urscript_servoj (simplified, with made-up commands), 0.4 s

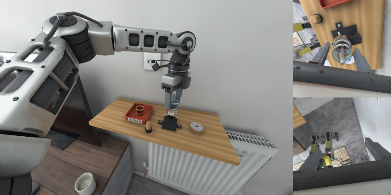R joints -4 146 18 67 142 -115 1, 341 -390 1299, 0 0 -100, 0 -100 0, 110. L joints 127 24 -114 85 -57 86 125, 467 109 1066, 0 0 -100, 95 -30 0, 60. Torso joints 369. Base. Head 28 28. Camera 120 43 1270, 78 42 -47, 47 -88 0
right: servoj([-0.0721, 2.5491, 0.3198, 1.1639, 2.4860, -2.0101, 0.0206])
right: rq_move(0)
left: servoj([2.2085, 0.4224, -1.9953, 1.4878, -0.9913, 1.5091, 2.1819])
left: rq_move(115)
set_torso([0.369])
set_base([0.000, 0.000, 0.0000])
set_head([0.4917, 0.4878])

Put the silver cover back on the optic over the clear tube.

left: servoj([2.2283, 0.4156, -1.9797, 1.4564, -0.9739, 1.5478, 2.1690])
set_base([0.000, 0.000, -0.0001])
set_head([0.4888, 0.4876])
